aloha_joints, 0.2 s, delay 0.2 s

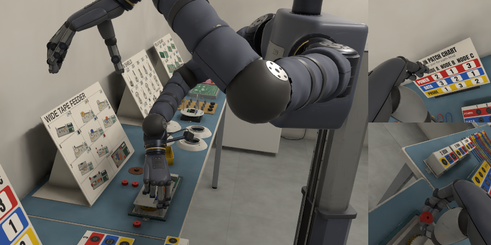R joints 50 33 -88 99 74 -45 -35, 383 -9 50, -1 -1 -100, -9 100 -1, 13, tips 14 34 124, 23 62 125, 5 61 124, -10 41 58, -21 40 52. L joints 92 51 -58 103 70 -98 44, 560 254 502, 0 0 -100, -100 0 0, 96, tips 15 12 123, 21 -106 124, 4 -106 125, -13 -107 122, -28 -104 102. Torso joints 861. Base. Camera 475 1068 699, -12 -93 -35, -99 10 7
[1.600, 0.889, -1.006, 1.796, 1.219, -1.709, 0.774, 1.00, 0.015, 0.012, 0.123, 0.021, -0.106, 0.124, 0.004, -0.106, 0.125, -0.013, -0.107, 0.122, -0.028, -0.104, 0.102, 0.871, 0.571, -1.527, 1.735, 1.291, -0.791, -0.615, 0.13, 0.014, 0.034, 0.124, 0.023, 0.062, 0.125, 0.005, 0.061, 0.124, -0.010, 0.041, 0.058, -0.021, 0.040, 0.052, 0.861, 0.000, 0.000, 0.000]

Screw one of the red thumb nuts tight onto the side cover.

[1.601, 0.890, -1.005, 1.796, 1.220, -1.710, 0.773, 1.00, 0.015, 0.012, 0.123, 0.021, -0.106, 0.124, 0.004, -0.106, 0.125, -0.013, -0.107, 0.122, -0.028, -0.104, 0.102, 0.545, 0.579, -1.295, 1.947, 0.448, -0.944, 0.395, 0.00, 0.018, 0.053, 0.116, 0.022, 0.052, 0.122, 0.005, 0.053, 0.121, -0.010, 0.042, 0.056, -0.021, 0.041, 0.051, 0.861, 0.000, 0.000, 0.000]
